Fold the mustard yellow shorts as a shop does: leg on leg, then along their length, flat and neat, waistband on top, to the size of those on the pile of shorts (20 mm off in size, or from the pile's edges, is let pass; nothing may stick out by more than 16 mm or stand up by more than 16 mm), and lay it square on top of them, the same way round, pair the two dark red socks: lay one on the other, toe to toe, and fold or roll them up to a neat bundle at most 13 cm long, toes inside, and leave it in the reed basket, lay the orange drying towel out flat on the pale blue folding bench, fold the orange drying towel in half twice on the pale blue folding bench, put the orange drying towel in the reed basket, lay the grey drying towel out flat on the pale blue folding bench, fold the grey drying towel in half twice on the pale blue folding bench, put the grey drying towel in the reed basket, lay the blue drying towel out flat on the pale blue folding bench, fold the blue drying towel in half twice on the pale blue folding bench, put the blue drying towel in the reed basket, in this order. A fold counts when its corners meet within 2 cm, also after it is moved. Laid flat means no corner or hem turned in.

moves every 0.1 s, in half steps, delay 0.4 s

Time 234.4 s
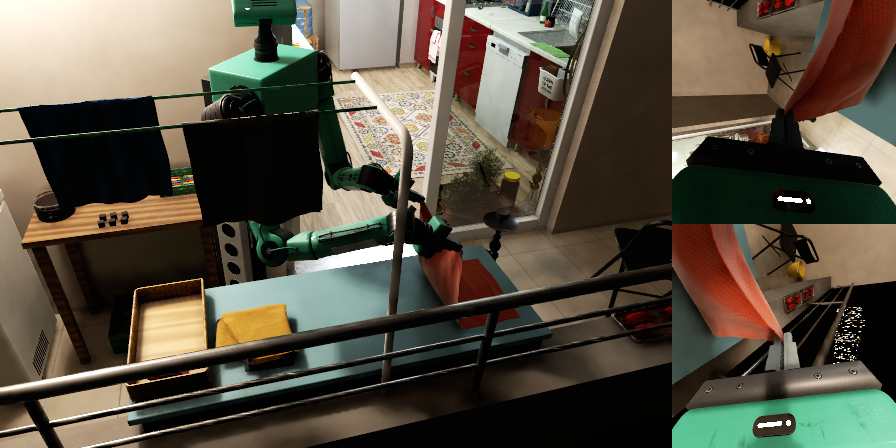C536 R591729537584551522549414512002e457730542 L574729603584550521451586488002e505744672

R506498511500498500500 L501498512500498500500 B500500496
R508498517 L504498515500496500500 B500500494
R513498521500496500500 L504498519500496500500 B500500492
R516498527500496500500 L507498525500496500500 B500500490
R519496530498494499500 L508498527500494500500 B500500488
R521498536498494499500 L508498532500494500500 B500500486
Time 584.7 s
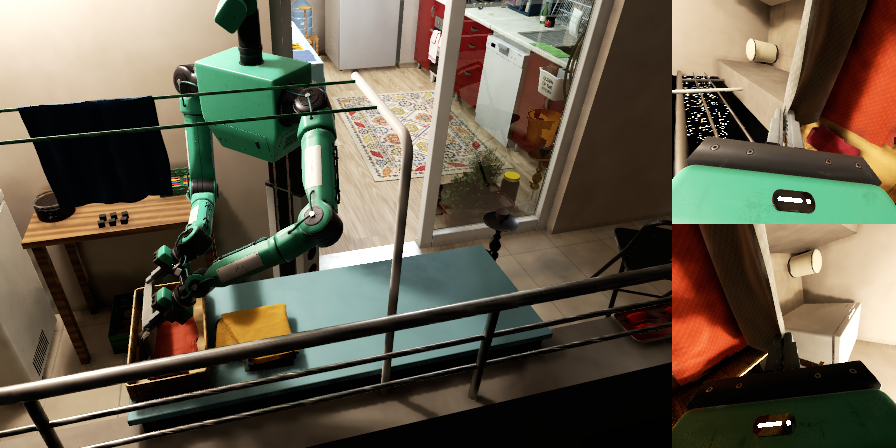C536 R353775552424562482440422486003e380752654 L366771502423561482560579514004e491696523

R492490503499502502500 L489492500498500504500
R490492502498502504500 L487498501
R489494500 L485496500499500502500
R489496500499500502500 L486498498
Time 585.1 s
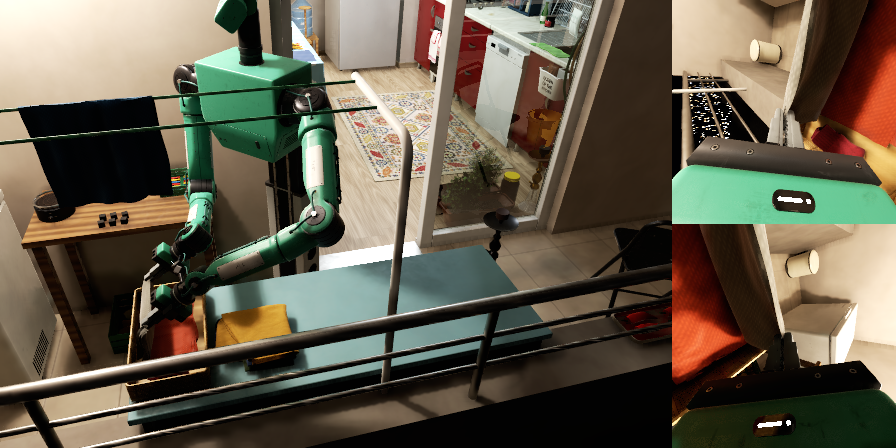C536 R352771551423561482441421486003e378752653 L365768501422559482558580514004e492696523

R490498502499500502500 L487502499498500504500
R492500503499500502500 L487502501
R495502502499500502500 L490502502499498502500
R497500501499500502500 L495500502
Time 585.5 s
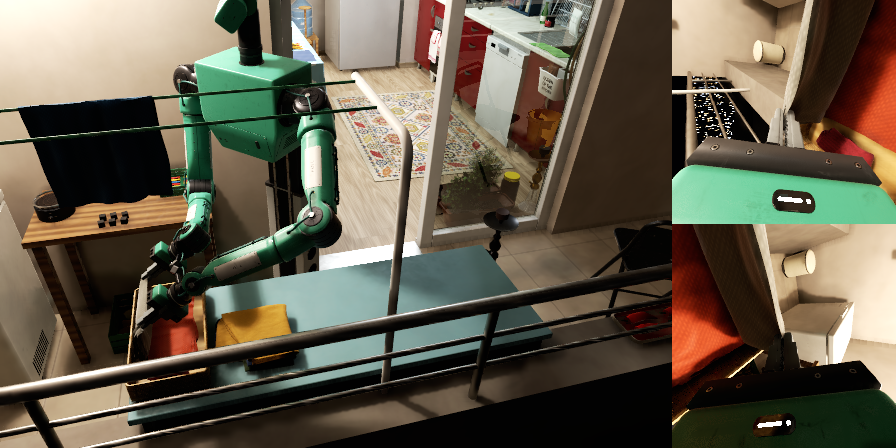C536 R350770551421559482442419487003e377751652 L362767501420558482556582513004e490697523

L499500502
hold
hold
hold
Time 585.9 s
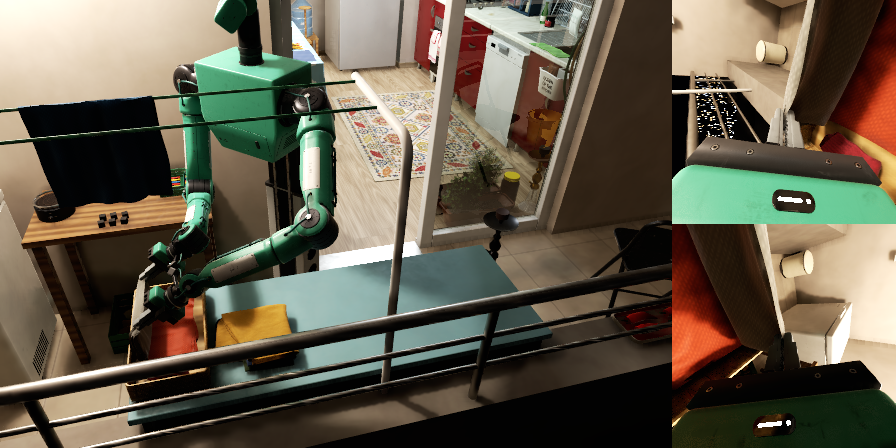C536 R349771551420558482444418487003e376751652 L359768500419556481555583513004e488699525

hold
R498502504 L498502504
R498506504 L498504504500502500500
R498512504501498498500 L498508504499502497500
R499514502 L498512504
R499514502499500497500 L498512504499500497500
R499512502 L499512502501500498500
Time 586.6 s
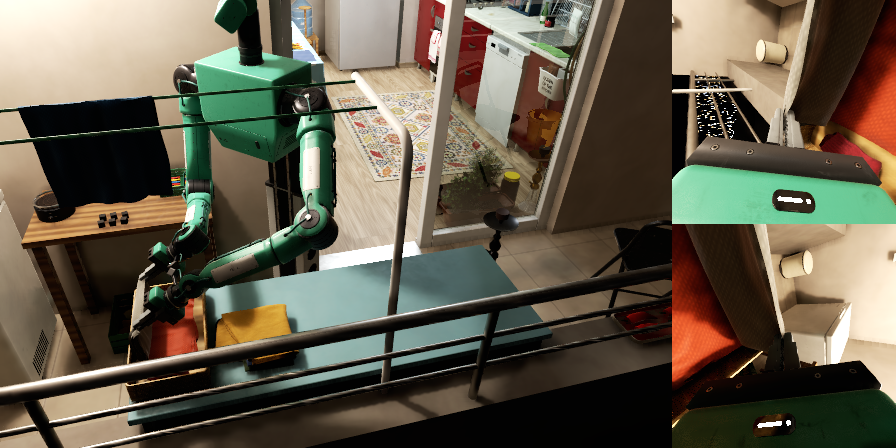C536 R349771551420558482444418487003e376751652 L359769500419556481555583513004e488699525

R501512503500500496500 L501514503502500496500
R503514503 L503514503
R505512504502500496500 L506512505500500496500
R508512506502500496500 L510512507501500494500
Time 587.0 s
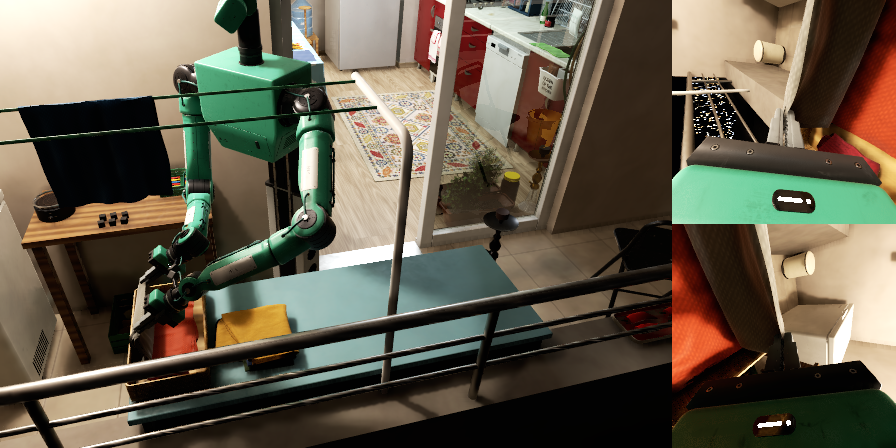C536 R348775551421559482443419487003e376752653 L359772500420557482556582512004e485699524

R510510507501500494500 L511510505501500494500
R510510507501500494500 L513510506501500494500
R509508504500500496500 L513508506501500494500
R511508505502500496500 L513508506501500494500
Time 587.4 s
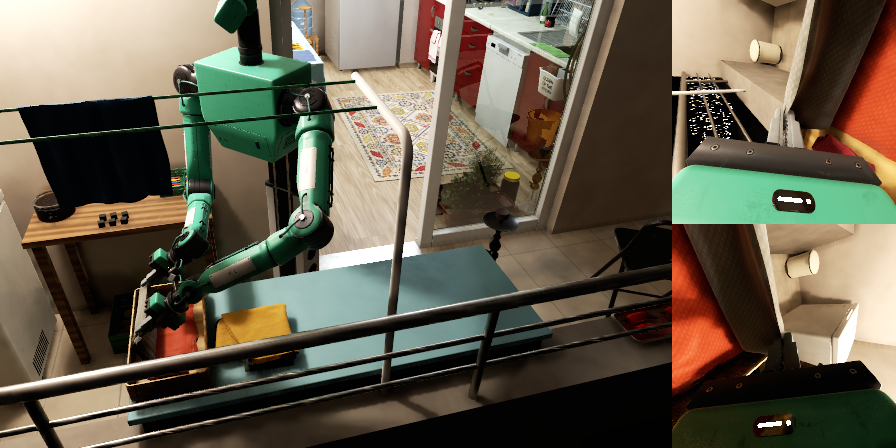C536 R349778551423561482440421486003e377752653 L360775501422560482558580513004e484699524

R510508507502500495500 L513508506501500494500
R510508507501500494500 L513508506502500495500
R509506504 L510506507502500495500
R505502504 L505502504
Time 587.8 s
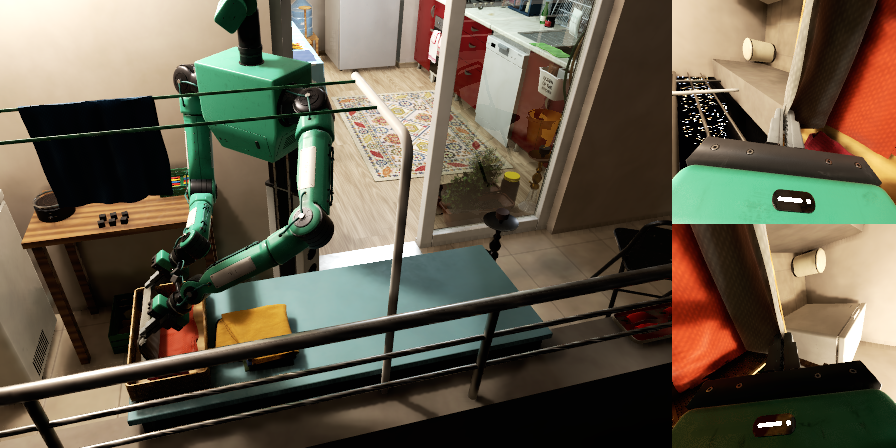C536 R352780551425564482438423485003e379752654 L363778501425563483562577514004e485697523

L502500505
hold
hold
hold
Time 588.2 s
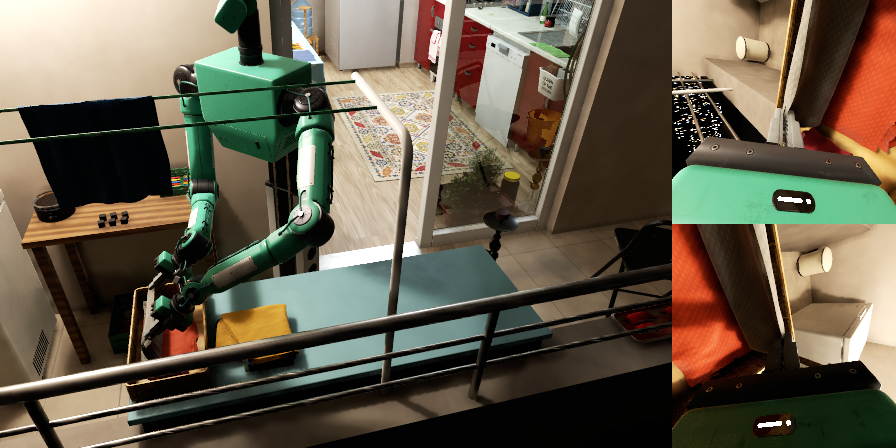C536 R354782552427567483435425485003e380752654 L365780501427566483565575515004e485695523

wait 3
R501498503
R503500503501500498500 L501500503499500497500
R505504504502500495500 L505504504500500496500
R508508506501502492500 L510508507501500492500
R513510506503502488500 L515512506503500488500
R517514505504500486500 L516514507502500486500
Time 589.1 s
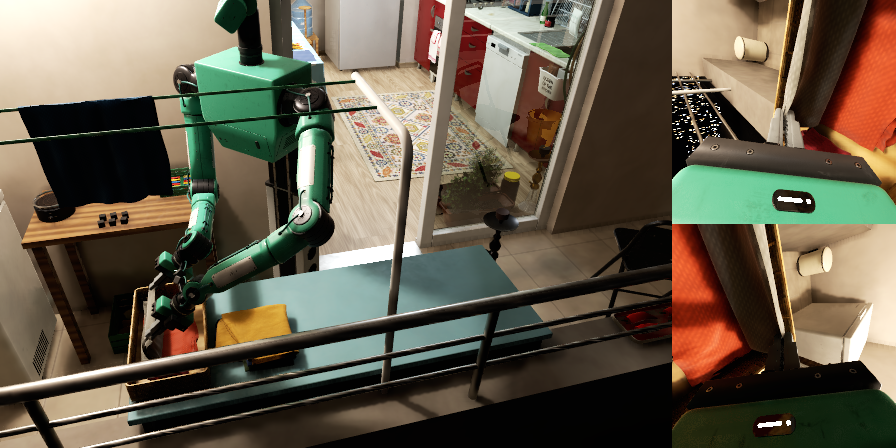C536 R354782552427567483435425485003e380752654 L365780502427567483565575515004e485695523

R516514507504500486500 L518516508502500486500
R516516507502500486500 L518516508502500486500
R516514507503500484500e495500496 L518516508503500484500
R519516506504500482500e488498492 L518516508504500482500e463466490
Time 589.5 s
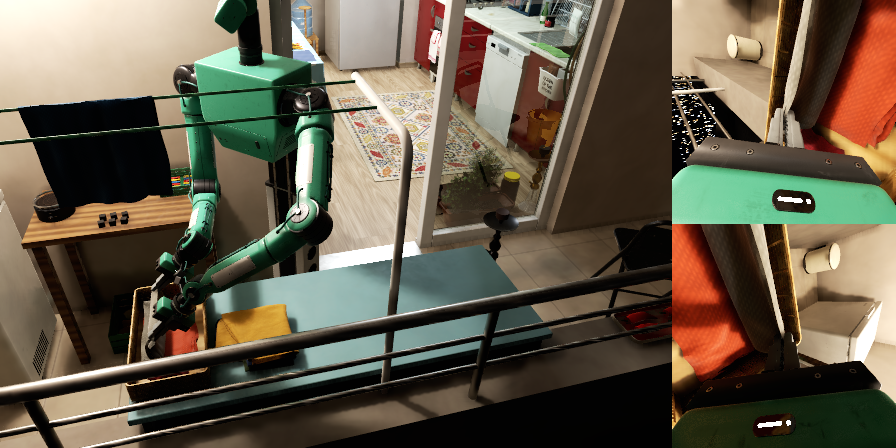C536 R356784553431571485431430484003e382752654 L367782502431571484569571516004e483693522

R517516505504500482500e490498493 L518516508505500483500
R516516507505500485500e494498495 L519516506505500483500
R518516508505500483500 L520516509504500482500
R520518509504500482500 L521516507504500482500
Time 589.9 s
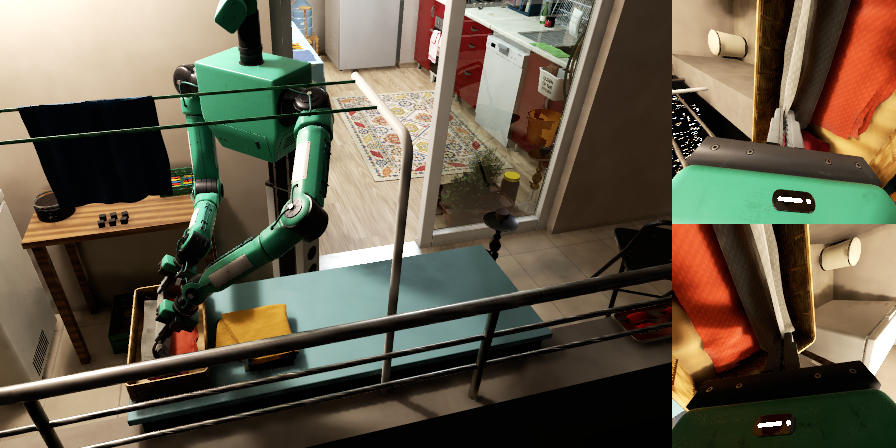C536 R360788554440579486423438482003e383752654 L371786503439578486576562517004e480688520

R518518508504500482500 L518518508504500480500
R516516507504500480500e486498492 L518516508504500480500e482508505
R516514507504500480500e475498491 L518514508504500480500e490518507
R516514507504500480500e488498492 L518516508504500480500e486516507
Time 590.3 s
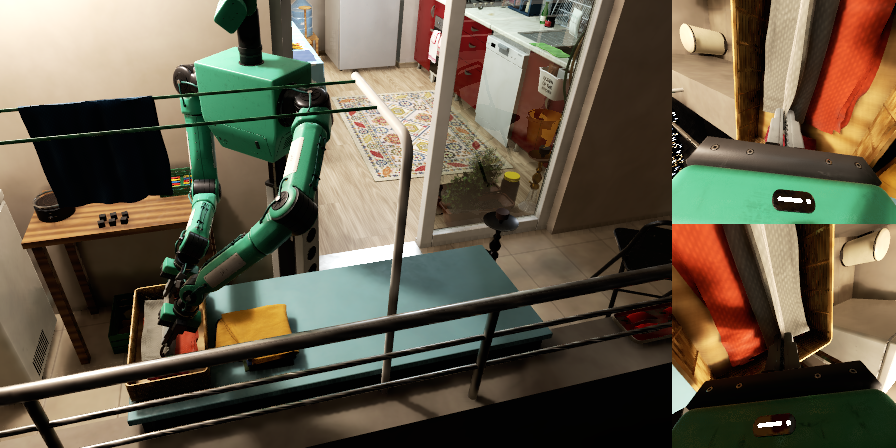C536 R364792554450586489416449480003e382752653 L376790504450586488584551519004e473682519

R516516507504500480500 L516516507503500479500
R515512506504500482500 L515514506504500482500
R509508504504500486500 L511508505502500486500
R505504502503500493500 L505502504501500492500
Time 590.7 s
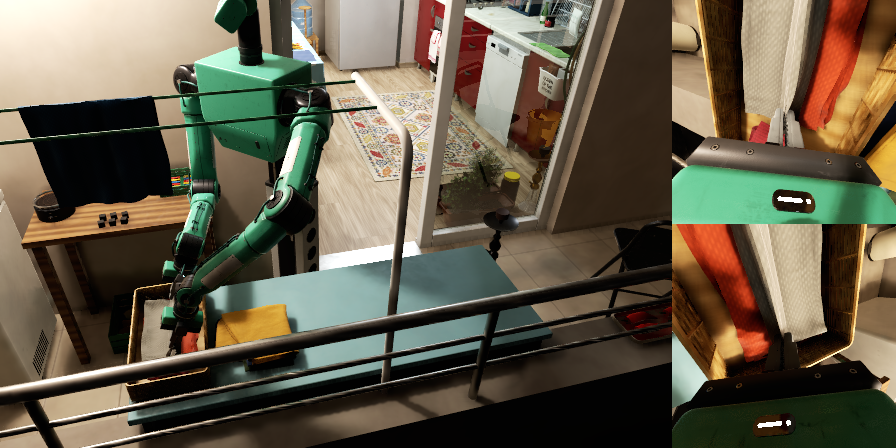C536 R369796556465593492409464479003e381752653 L380795505465593492591536521004e469683520

R501500503
L501498503
hold
hold
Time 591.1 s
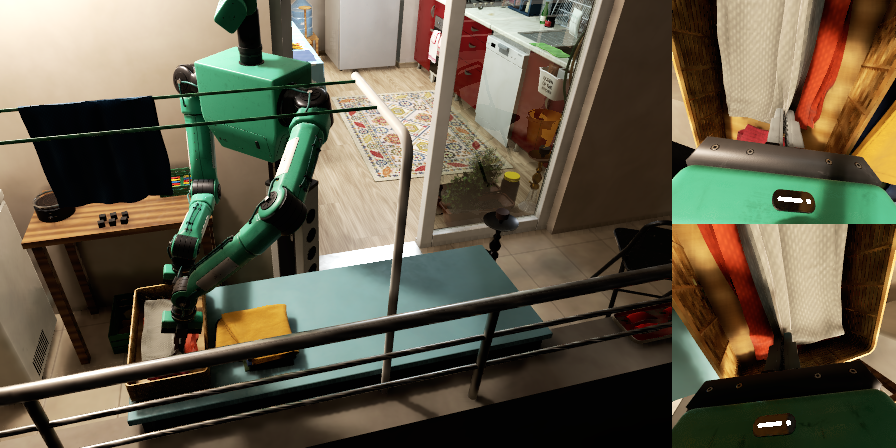C536 R371799556476597495406475478003e381751653 L383798506475597494594525521004e466684520

hold
R505498504499500497500 L507498503499500497500
R508498506500500496500 L511500505500498496500
R511500505500500496500 L513498506502498496500
R509500504500500496500 L513498506502500496500
R505500504 L509498504
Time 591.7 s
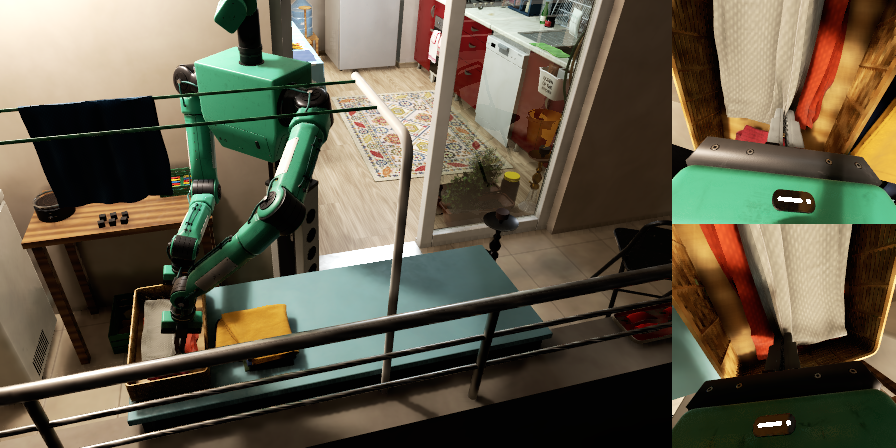C536 R372799556477597495405476478003e382751652 L383798506477597495595524521004e466684520

hold
hold
L499498502
hold
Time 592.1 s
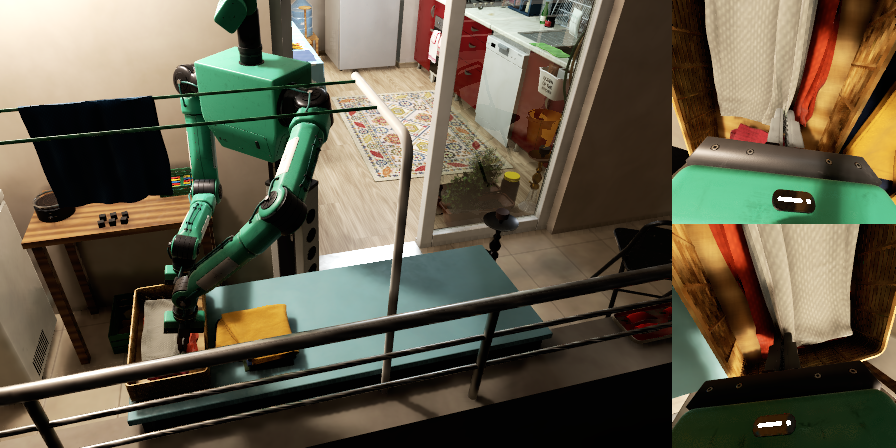C536 R374799557480598495405479478003e383751653 L386798506479598495595522522004e467684520

R501498503
hold
R501498503
R501498503
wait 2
R503498503501500498510e492500494 L503498503499500497510
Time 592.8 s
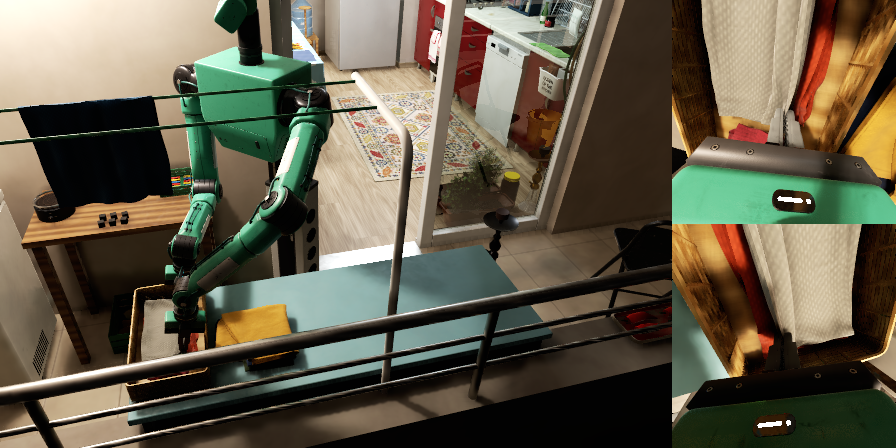C536 R374799557480598495405479478003e383752653 L386798506479598495595521522004e467684520

R507498503502500496517e487500494 L506496505501500494516
R506498505502500496500e492498494 L508496506
R506496505502500496500 L507496503502500496500
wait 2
L500498504
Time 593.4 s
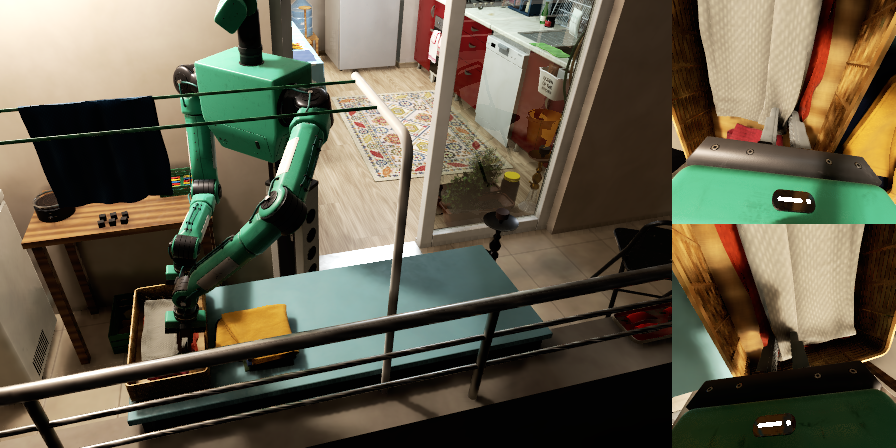C536 R375799557481598496404481478020e382752653 L387798507481598495596519522020e467683520

hold
hold
hold
hold
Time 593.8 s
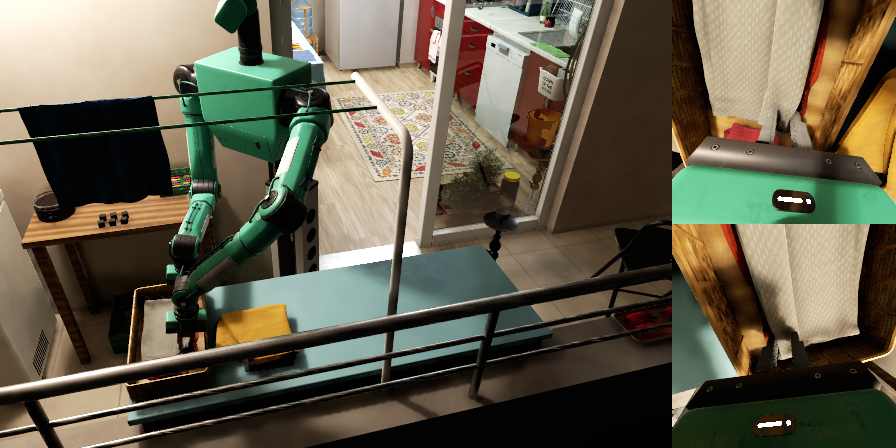C536 R376799557483598496404482478020e382751653 L388798507483598496596517522020e467683520

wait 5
R505500504499500497500 L506498505500500496500
R511500505501500494504 L513496506501500494504
R517496505501500492500e500500496 L516492507501500492500
R521490507502500490500e491500496 L521488507501500492500
R512482508501500492500e485498495 L513482506501500494500
R503476503e483498495 L503476503
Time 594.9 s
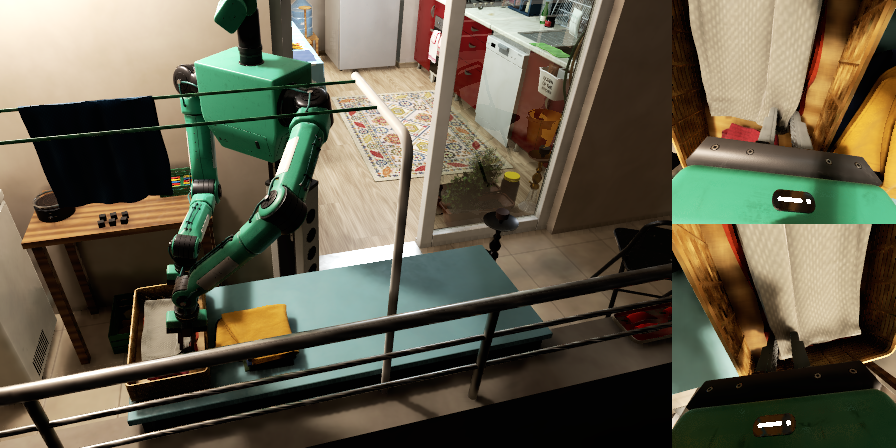C536 R377799557484599496404484478020e382752653 L389798507485599496596515522020e467683520

R497474503e486498492 L497474503
R495474502 L495474502
R494474499 L494474499
R493474501 L493474501
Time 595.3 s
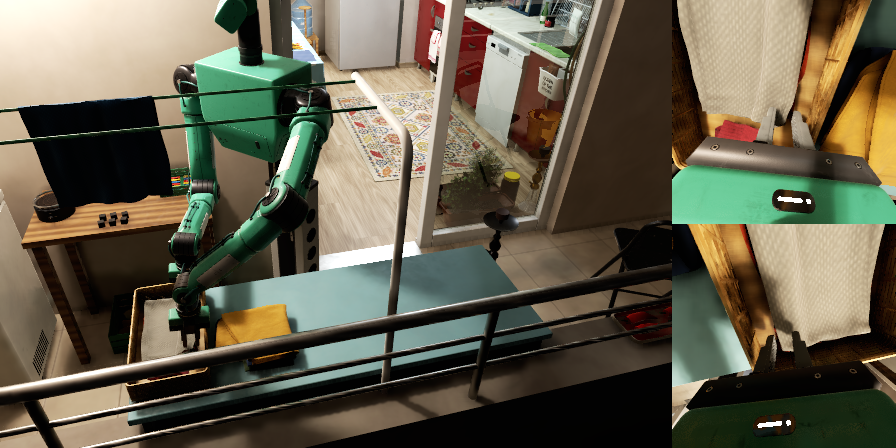C536 R380796558490599497403490478024e381752653 L392795508490599497597511523024e468680519

R493474501 L493474501
R491474500 L491474500e492484499
R489476500 L489476500
R487476499499500502500 L487476501
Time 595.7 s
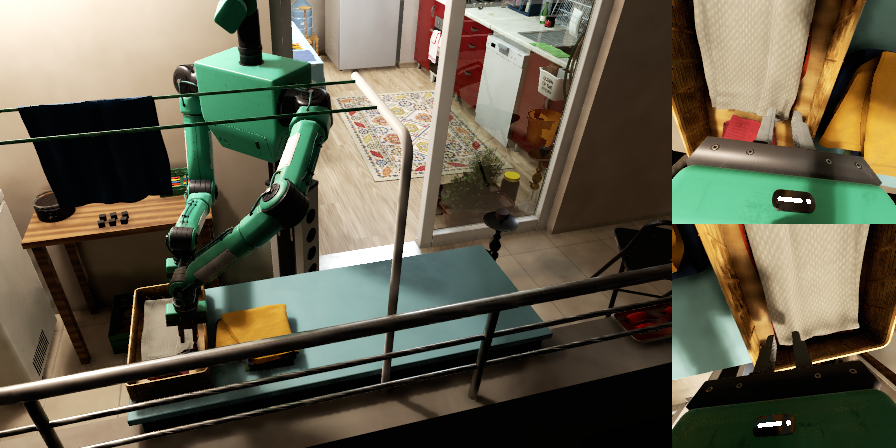C536 R379791558490599497403490478024e379751652 L391790508490599497597510523024e468677518

R487478501 L487478499499500502500
R485478500499500502500 L485478495
R483478499499500502500 L485480495499500502500
R483480499499500502500 L482480496499500502500
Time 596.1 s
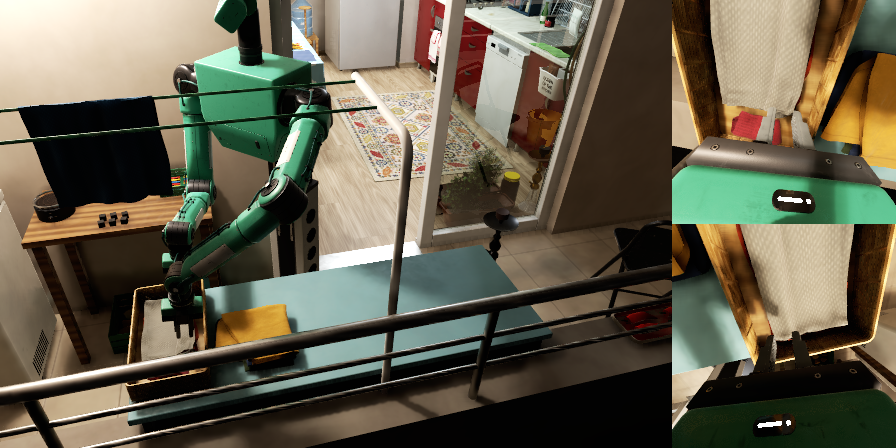C536 R377786557490599497403490478024e378751651 L389785507490599497597510522024e468674518

R481482498499500502500 L482482496499500502500
R481482498499500502500 L482482496
R485486500 L486486498499500502500
R491490500499500502500 L491490500
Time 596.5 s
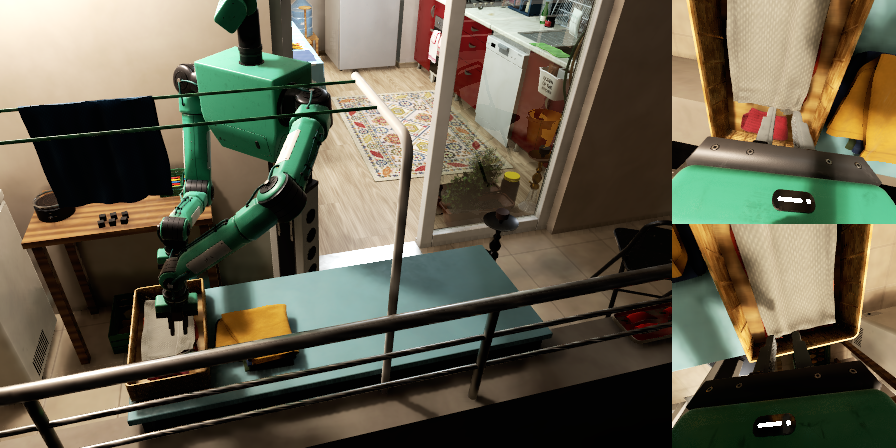C536 R373781557488599497403488478024e375750649 L385780506488599497597512522024e467672517

hold
hold
hold
L491502500
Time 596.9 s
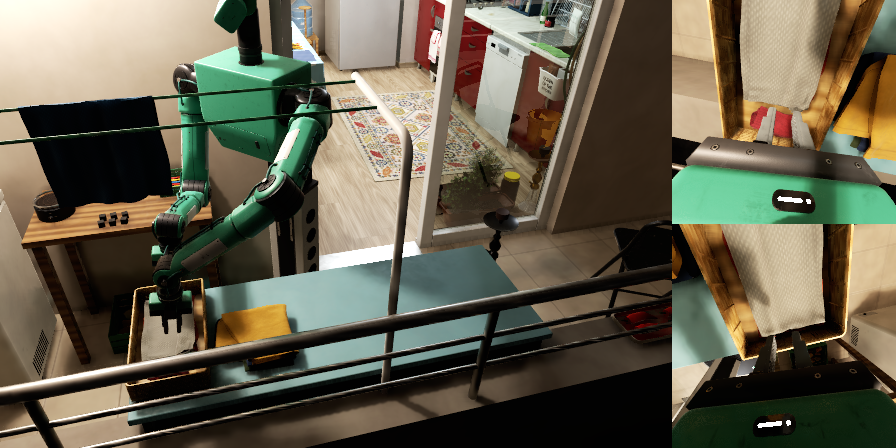C536 R370778556487599496403487478024e374750648 L382778505487599496597513522024e466671518

L483508499
L477514497501500498500
L472520494
L469520495501500498500
L472520494
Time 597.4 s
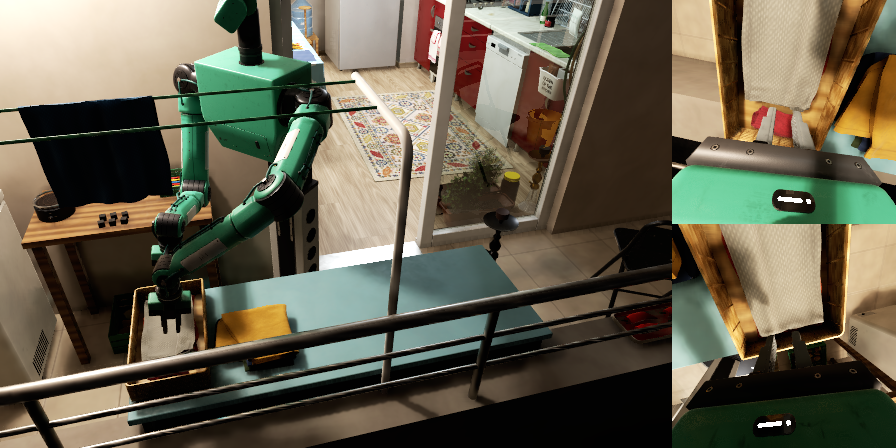C536 R370778556487599496403486478024e373750648 L380778504487599496597513522024e464672518

L474524495501502498500
L476526496501500498500e454530521
L477528497499500497500
L477526497499500497500
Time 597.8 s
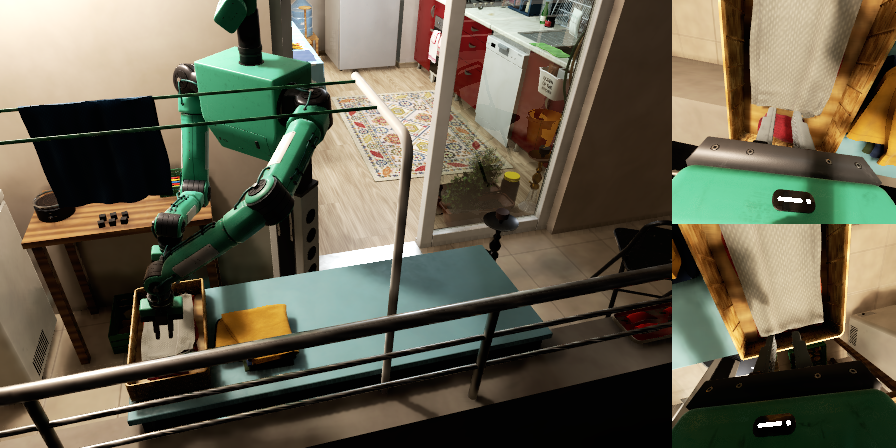C536 R370778556487599496403486478024e373750648 L375782503488599497597512522024e458676520

L481530498502500496500
L484530497
L489534500499500497500
L496534500
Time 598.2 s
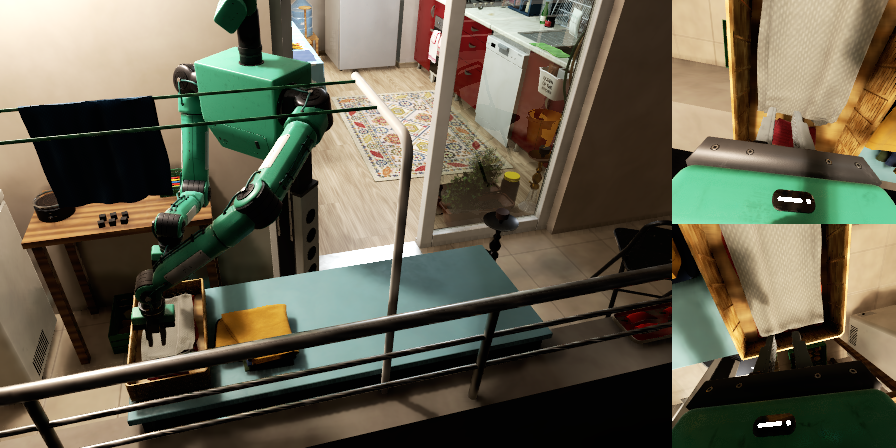C536 R370778556487599496403486478024e373750648 L370788501490600498597510522024e450682525

L499524502
L501514503
hold
L501500503
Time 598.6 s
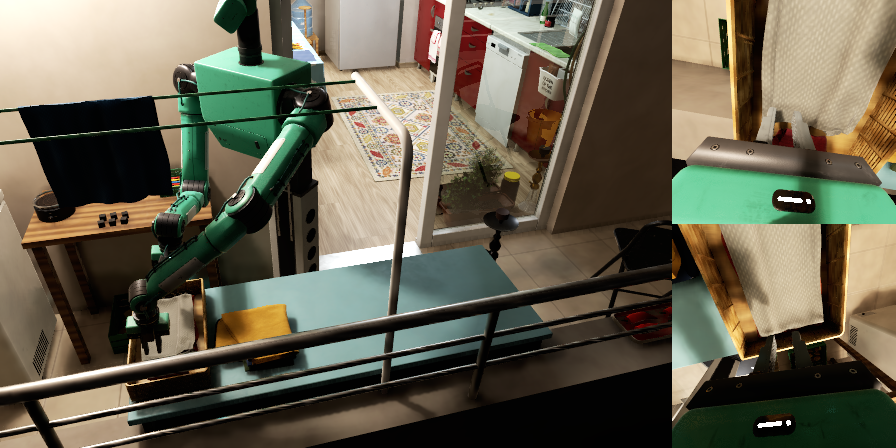C536 R370778556487599496403486478024e373750648 L366796500493600499597507522024e443690531

hold
hold
hold
hold
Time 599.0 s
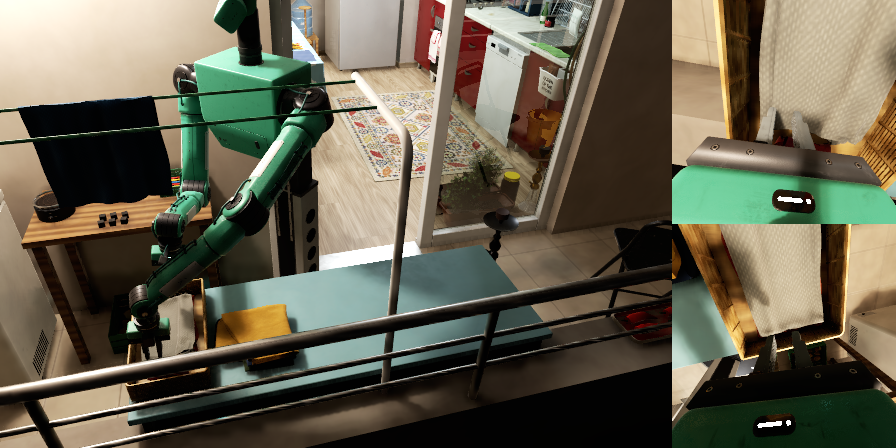C536 R370778556487599496403486478024e373750648 L366800500493600499597507522024e441694533

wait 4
L501498503
hold
L501500503
hold
hold
L501498503
L501500503
hold
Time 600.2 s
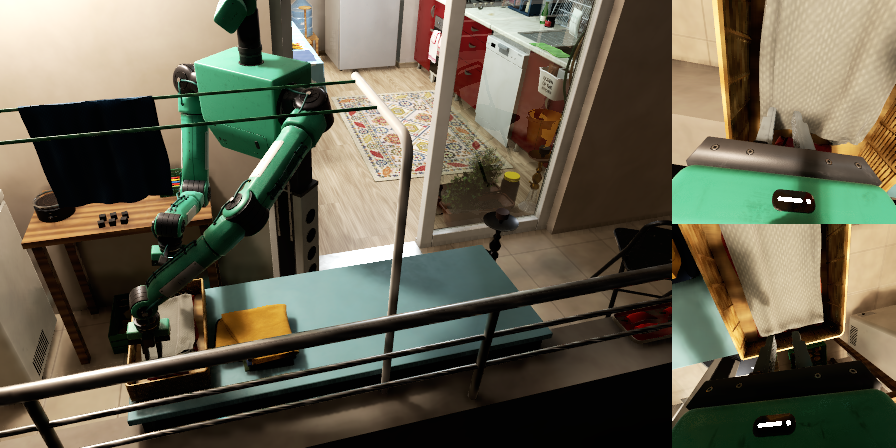C536 R370778556487599496403486478024e373750648 L365801500493600498597507522024e441694533

hold
L501498503500500500497
L501500503500500500496
hold
L501498503500500500503
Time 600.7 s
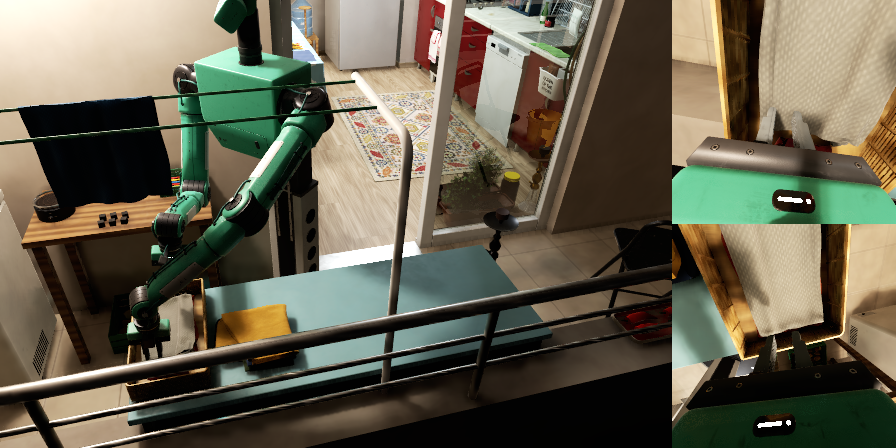C536 R370778556487599496403486478024e373750648 L365801500493600499597507522024e441695534

hold
hold
hold
hold
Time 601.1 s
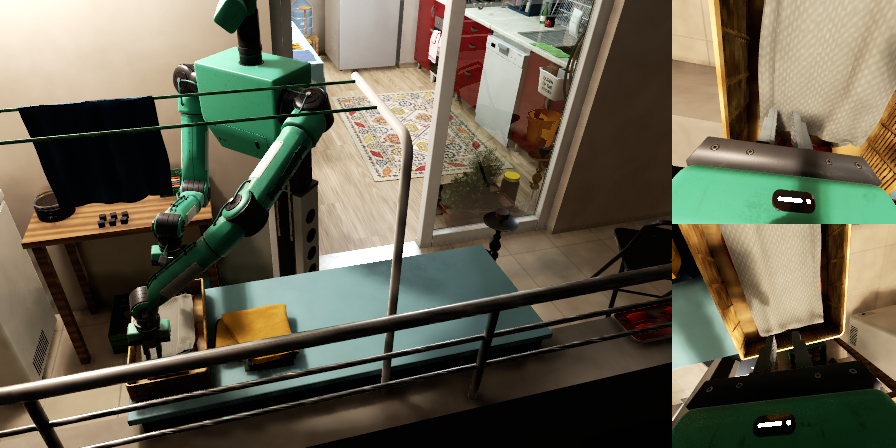C536 R370778556487599496403486478024e373750648 L365802500493600499597507522022e440695534

L501500503
L503500503
L503500503
hold
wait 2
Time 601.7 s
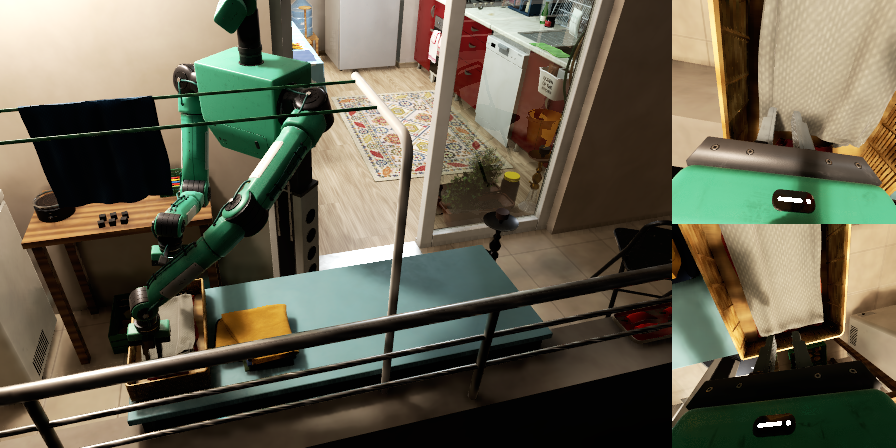C536 R370778556487599496403486478024e373750648 L366802500493600499597507522023e440696534

hold
L501498503500500500495
L499498502500500500490
L497498503
L497496503498500499497
L497496501
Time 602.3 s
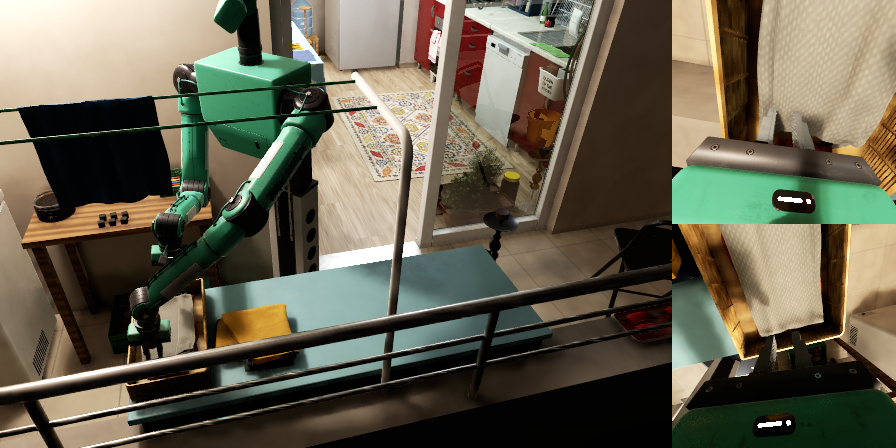C536 R370778556487599496403486478024e373750648 L366802500493600499597507522023e440696534

L497498501500500500500
hold
hold
hold
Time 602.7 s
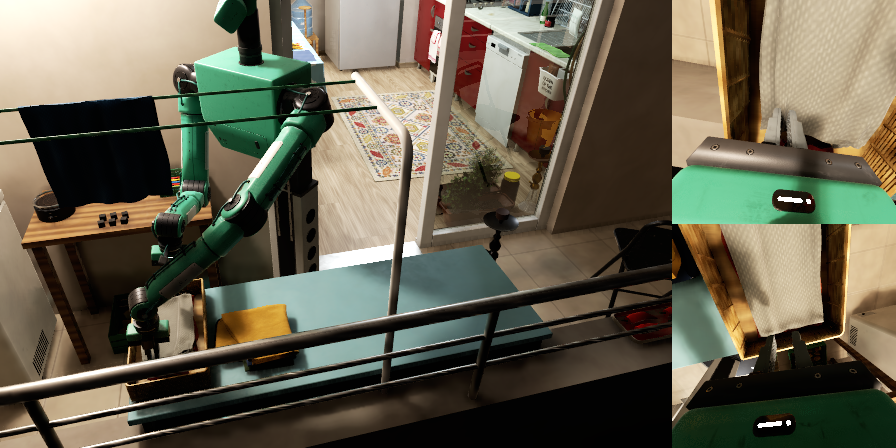C536 R370778556487599496403486478024e373750648 L365802500493600498597507522010e439696535

L501496503500500500503
L503496503500500500497
hold
L505498502
L505498502500500500495
L505498502
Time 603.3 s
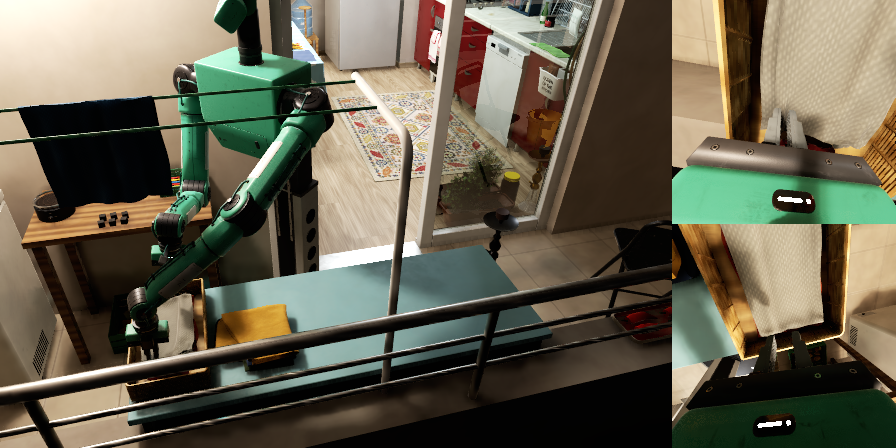C536 R370778556487599496403486478024e373750648 L364802500493600499597507522013e439696535

L505498504
hold
hold
L501496503
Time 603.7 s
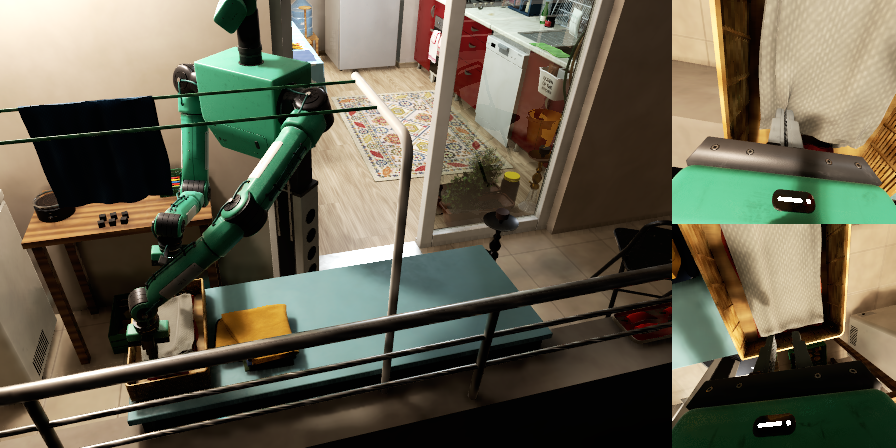C536 R370778556487599496403486478024e373750648 L365802500493600499597507522002e439696535

L503492503
L503490503
L505488504
L507486503
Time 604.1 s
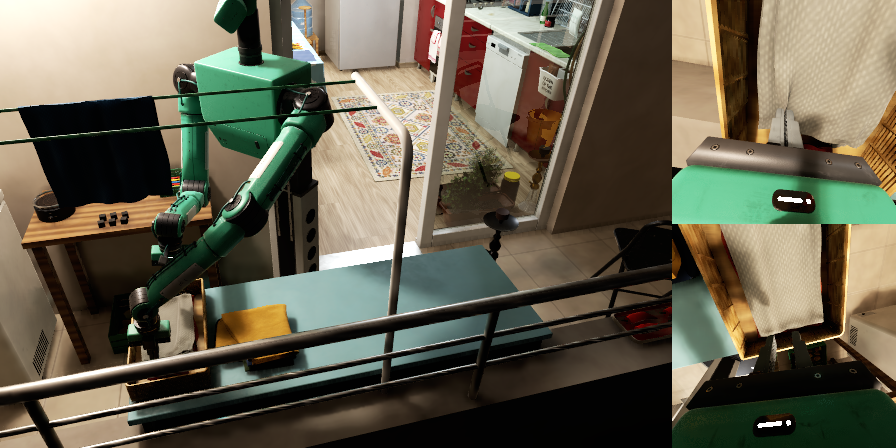C536 R370778556487599496403486478024e373750648 L366802500493600499597507522002e440696535

hold
hold
L500498504
hold
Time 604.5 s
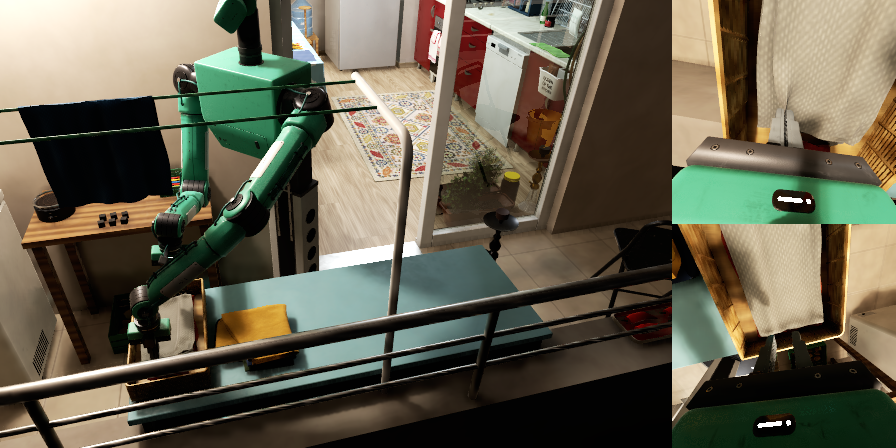C536 R370778556487599496403486478024e373750648 L366800500493600499597507522002e442694533

hold
L506496505
L513496506
L515498505
L514500504500500500510
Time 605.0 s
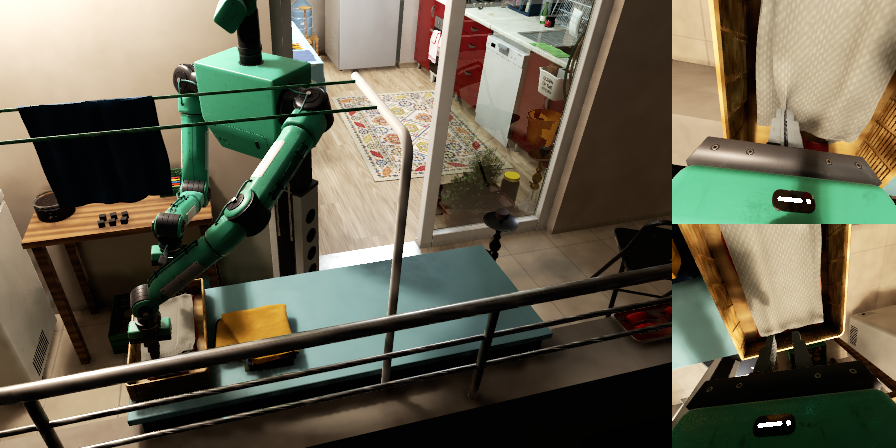C536 R370778556487599496403486478024e373750648 L367800500493600499597507522002e442694532

L509498504500500500508
hold
hold
L499498502500500500506
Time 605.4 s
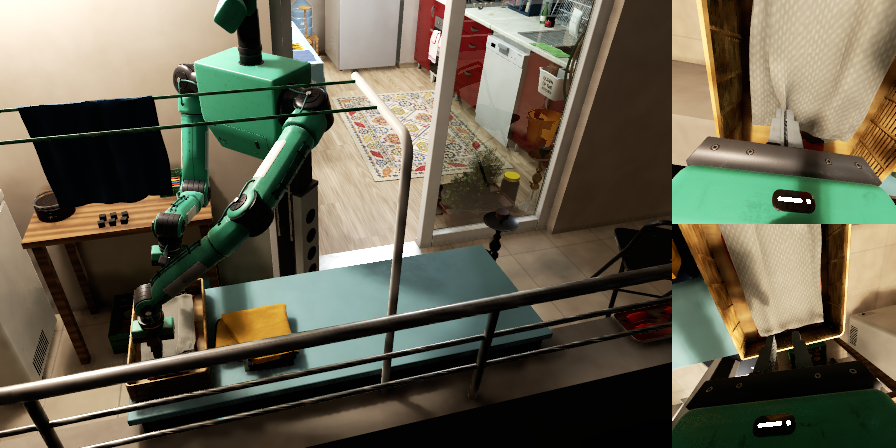C536 R370778556487599496403486478024e373750648 L369800501493600499597507522002e444693531

L499494502
L501488503
L497478501
L494474499
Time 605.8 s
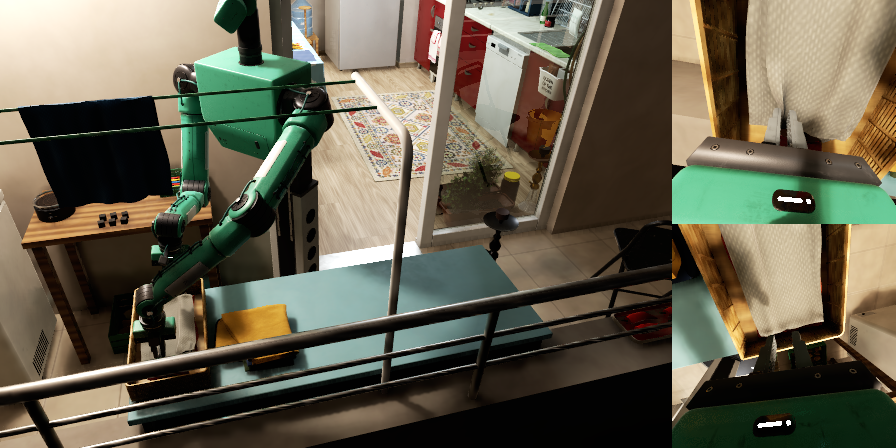C536 R370778556487599496403486478024e373750648 L370800501493600499597507522010e445693530

L483480499
L475490498
L471496496
L472500494
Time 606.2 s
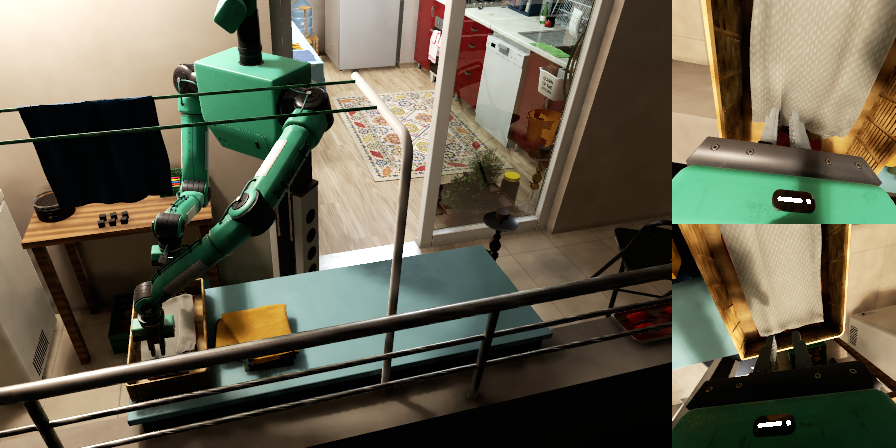C536 R370778556487599496403486478024e373750648 L369797501493600499597507522016e446691530

L477504497
L487506499
L496502500
L499498502
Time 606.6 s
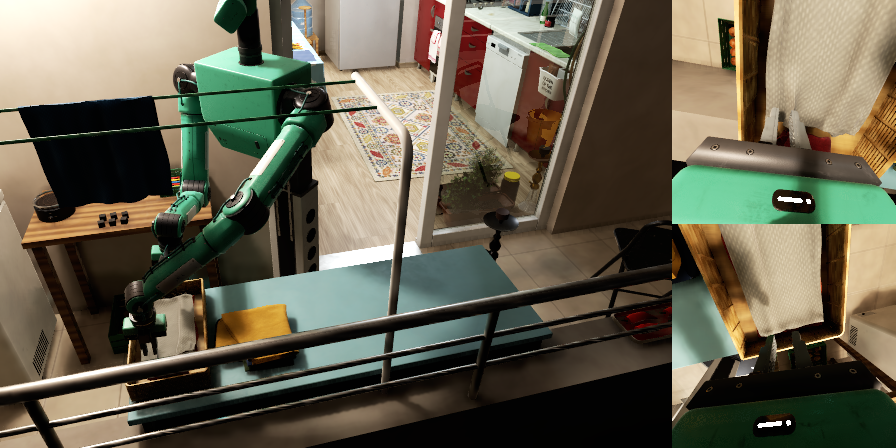C536 R370778556487599496403486478024e373750648 L363796499493600499597507522016e441692532

hold
hold
hold
hold
